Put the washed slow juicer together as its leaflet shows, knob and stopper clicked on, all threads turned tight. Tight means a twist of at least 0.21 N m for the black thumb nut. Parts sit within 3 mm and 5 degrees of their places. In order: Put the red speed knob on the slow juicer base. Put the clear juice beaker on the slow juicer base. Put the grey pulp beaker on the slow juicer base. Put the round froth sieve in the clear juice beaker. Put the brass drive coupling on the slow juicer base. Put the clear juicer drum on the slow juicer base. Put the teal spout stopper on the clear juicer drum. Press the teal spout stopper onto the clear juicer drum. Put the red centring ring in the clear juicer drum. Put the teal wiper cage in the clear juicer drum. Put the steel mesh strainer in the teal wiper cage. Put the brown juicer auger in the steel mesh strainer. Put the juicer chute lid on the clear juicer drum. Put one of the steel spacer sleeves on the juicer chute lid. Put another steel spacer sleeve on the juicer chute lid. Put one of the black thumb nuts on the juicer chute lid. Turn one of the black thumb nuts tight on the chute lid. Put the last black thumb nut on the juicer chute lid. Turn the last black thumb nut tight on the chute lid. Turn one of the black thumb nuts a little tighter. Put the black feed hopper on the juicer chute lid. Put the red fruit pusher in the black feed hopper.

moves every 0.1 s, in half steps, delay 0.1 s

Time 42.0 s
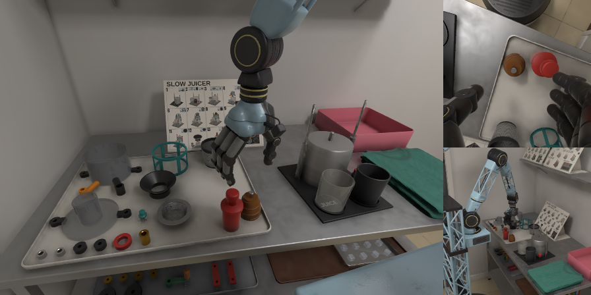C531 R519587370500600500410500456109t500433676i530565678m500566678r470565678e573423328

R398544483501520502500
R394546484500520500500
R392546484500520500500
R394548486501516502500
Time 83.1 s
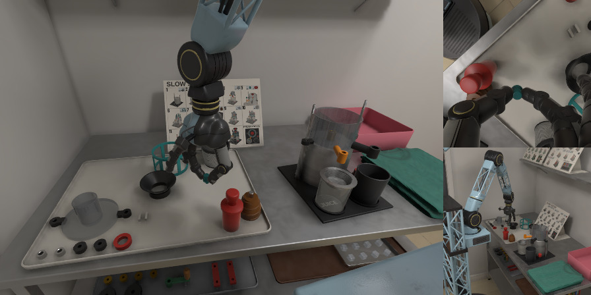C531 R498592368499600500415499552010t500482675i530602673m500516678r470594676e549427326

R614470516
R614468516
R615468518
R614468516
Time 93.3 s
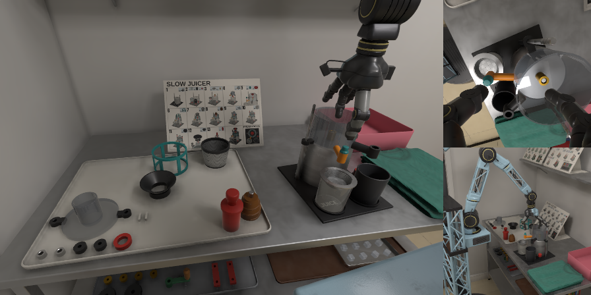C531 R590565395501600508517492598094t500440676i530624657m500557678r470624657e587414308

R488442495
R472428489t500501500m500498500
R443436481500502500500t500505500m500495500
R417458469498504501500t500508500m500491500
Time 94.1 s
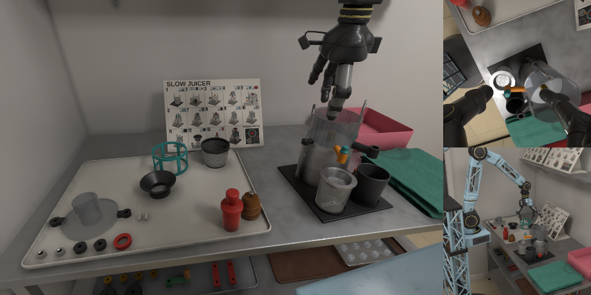C531 R569550387502600508521492597073t500450676i530624657m500546678r470625656e583410291

R394536463496514501500t500511500m500495500
R396536462497514503500t500505500m500495500
R398540462497514503500t500501500m500499500
R398544462499514502500t500503500i500499501m500493499r500498502
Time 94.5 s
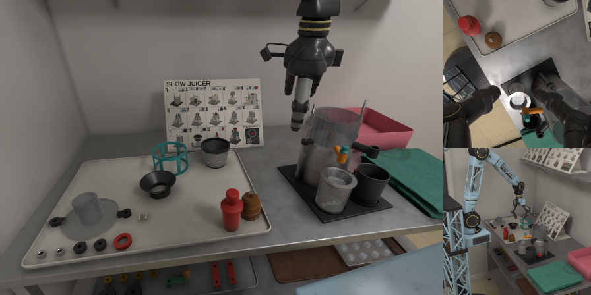C531 R548556379503600506531494595053t500461676i530624657m500537678r470625656e578411294

R399546464499514502500t500501500i500501500m500498500r500499500
R401548463499514502500t500503499i500499500m500496499r500499501e465514545
R403548465499514502500t500501500i500500499m500502500r500501499
R403550465499514502500i500501499
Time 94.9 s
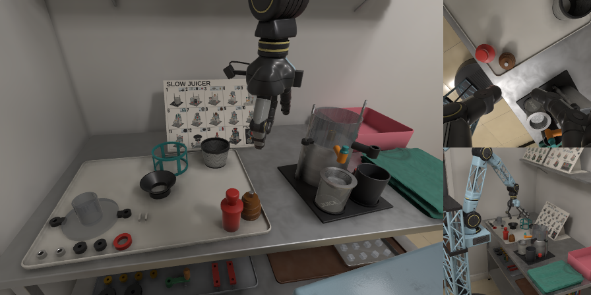C531 R527565372503600505541495591047t500462676i530625657m500533678r470622659e571413302

R401552465499514502500r500502498
R403552465499514502500r500502498
R405554464499514502500
R405554464499514502500
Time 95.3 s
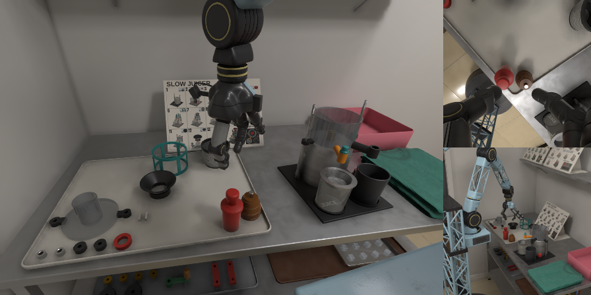C531 R508576365503600503550496587048t500463676i530623659m500535678r470623659e559418311

R403554465499516502500r500503497
R405556464499516502500
R405556464499514504500
R405556464499514504500
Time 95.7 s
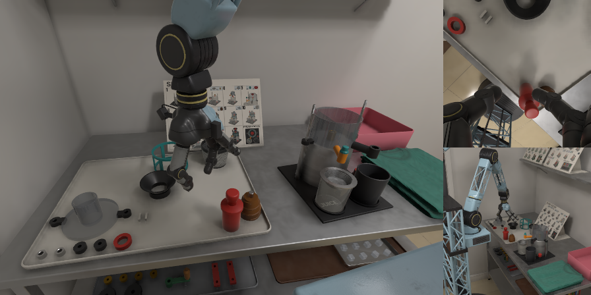C531 R488587358502600502559497581048t500463676i530623658m500535678r470623659e544425317

R405556466499514502500
R405556466499514502500e423550513
R405556466499512502500
R407556466499510502500
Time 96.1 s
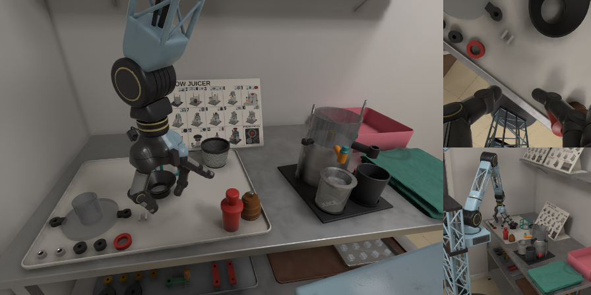C531 R469599350502600500567499574048t500463676i530623658m500535678r470622659e527434320

R412554466501506502500
R419552471501504504500
R435542476
R453532482501502502500
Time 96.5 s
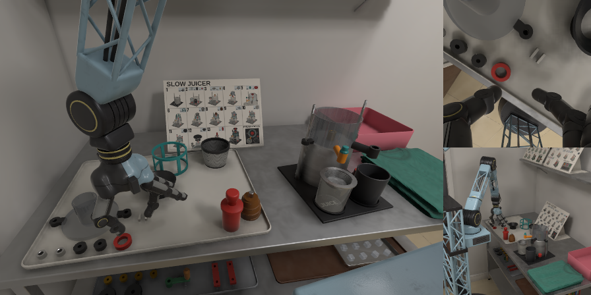C531 R451610344501600500571499571048t500463676i530623658m500535678r470622659e511445320

R472522489
R486516496
R496508499
hold
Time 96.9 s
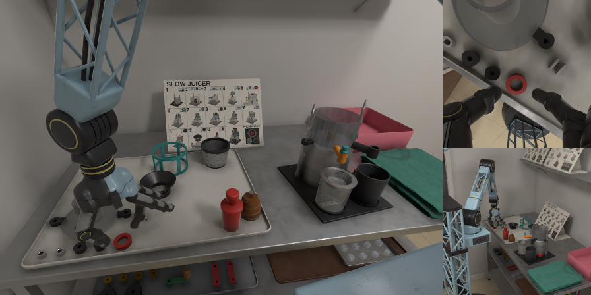C531 R444616341501600500572500570048t500463676i530623658m500535678r470622659e505451319

hold
hold
hold
hold
R502514501
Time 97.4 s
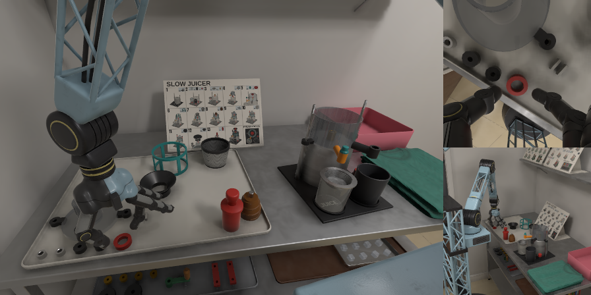C531 R444616341500600500571500570048t500463676i530623658m500535678r470622659e505451319

R502528501
R502534501
R501526502t500502500i500501499m500499500r500502498
R500514500t500505500m500496500
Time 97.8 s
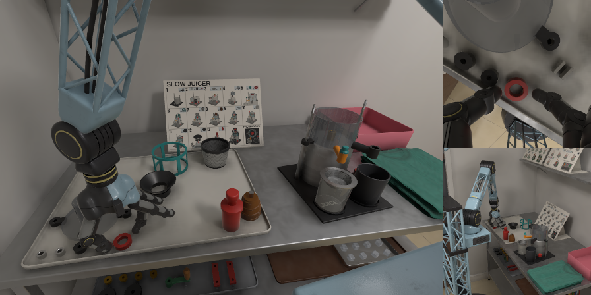C531 R444621341500600500571500570048t500463676i530623658m500535678r470622659e502454320

R500508500t500505500
Rt500505500i500502498m500496500r500503497
Rt500505500m500496500
Rm500496500
Rt500505500m500496501
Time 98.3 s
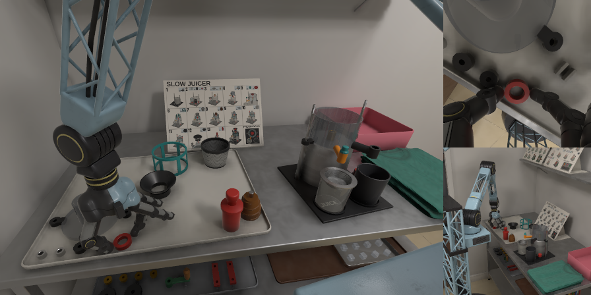C531 R443622341500600500571500570040t500467676i530622659m500530678r470621660e502455320

Rt500503499i500502498m500498499
Rt500505498i500500499m500493498r500501499
Rt500508498i500496503m500489497r500497503
R502496501t500508498i500493506r500493505
R502480501t500509498i500494505r500492506
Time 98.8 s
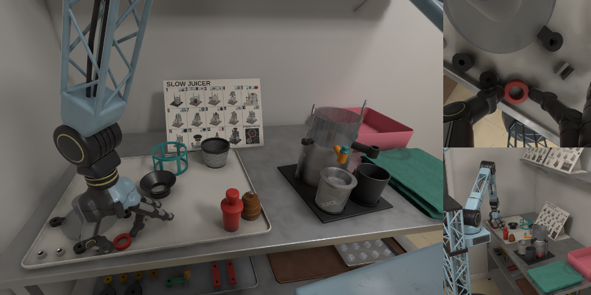C531 R444622341500600500571500570037t500468676i530616664m500528677r470618663e502455320

R509462504i500495503m500490497r500492506e527472499
R524444510i500496503r500492505e542458501
R546434523i500498502m500489497r500494504
R567426531
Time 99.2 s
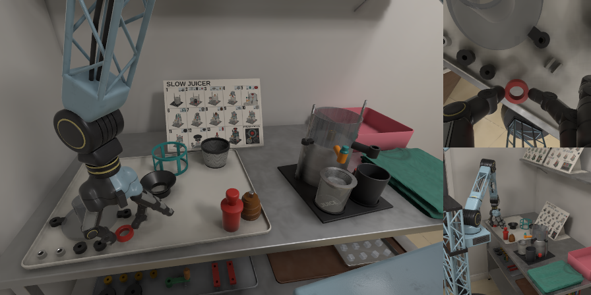C531 R447614343500600500571500570036t500468676i530607671m500528678r470608670e506450320

R581426538r500495503
R588428542i500498501r500496502
R590432541500498500500i500496502
R591434543i500496503r500498501
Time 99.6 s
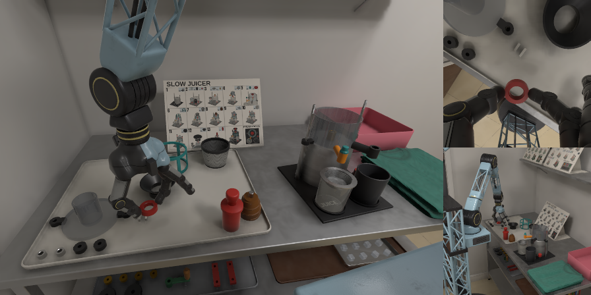C531 R463599350499600500571500570036t500468676i530607671m500528678r470603673e522437320

R593434543499498498500i500495502r500497501
R593436543
R591436543i500503498r500497501e582460488
R591436543501498498500i500508495r500496502e580464482
